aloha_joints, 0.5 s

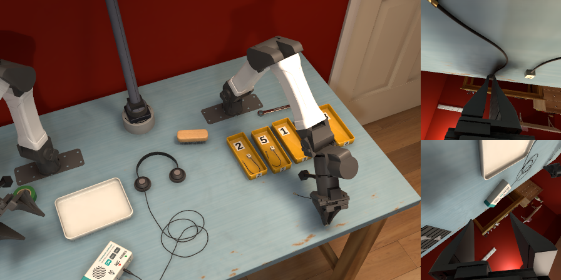R joints -43 -5 122 56 35 -40, 316 -369 115, 61 55 -57, -23 81 53, 75. L joints -10 27 103 9 77 -15, 549 354 13, 66 -12 -74, 18 98 0, 9. Camera 1048 -201 1189, -58 25 -77, 39 92 0
[-0.168, 0.477, 1.805, 0.155, 1.339, -0.267, 0.12, -0.749, -0.092, 2.123, 0.977, 0.609, -0.703, 1.00]

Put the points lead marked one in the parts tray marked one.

[-0.168, 0.390, 1.804, 0.242, 1.338, -0.256, 0.08, -0.749, -0.092, 2.124, 0.977, 0.609, -0.703, 1.00]
